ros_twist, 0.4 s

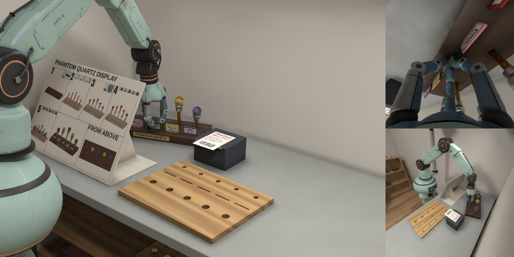R 567 86 49, 8 -4 -100, 93 36 6, 9, tips 0 -15 146, 10 7 146, -9 6 146. Base. Camera -584 -999 683, 72 58 -38, 63 -78 1

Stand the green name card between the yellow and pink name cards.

twist: {linear: {x: 0.000, y: 0.000, z: 0.000}, angular: {x: 0.00, y: 0.00, z: 0.00}}
gripper: {position: 0.050}
thumb: {thumb_x: 0.000, thumb_y: -0.029, thumb_z: 0.002}
index: {index_x: 0.031, index_y: 0.018, index_z: 0.001}
middle: {middle_x: -0.032, middle_y: 0.016, middle_z: 0.000}
cmd_vel: {linear: {x: 0.000, y: 0.000}, angular: {z: 0.000}}
